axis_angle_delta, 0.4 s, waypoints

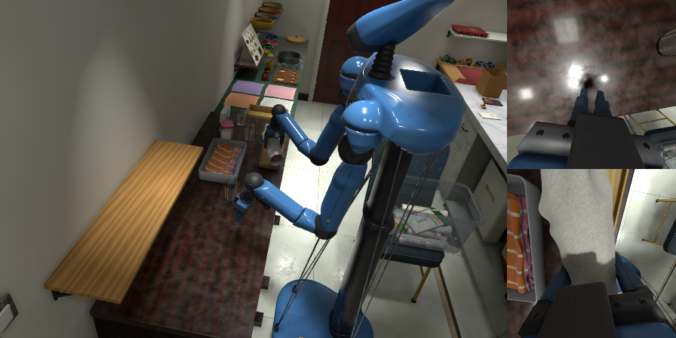R 402 -490 150, 4 -11 -99, -94 -35 0, 78. L 464 113 140, 24 -13 -96, -31 -95 5, 17. Base. Camera 267 1324 1247, 10 -81 -57, -98 -18 7

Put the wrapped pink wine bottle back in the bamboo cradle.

right position: 0.7 -4.8 -0.2; rotation: 0.16 0.05 -0.99 8.5; gripper: 6.8
left position: -0.1 0.1 0.0; rotation: -0.74 -0.67 0.07 0.1
base: 0.0 0.0 0.0
